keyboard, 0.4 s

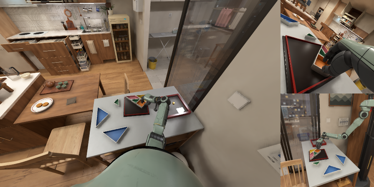R 42 777 605, -31 92 24, -72 -39 58, 14, tips 20 40 149, 30 73 150, 8 73 150, -13 49 79. Base. Camera 848, 0 72 69, 100 0 0

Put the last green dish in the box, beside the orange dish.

> a39 r3 w3 k1 e10 l1
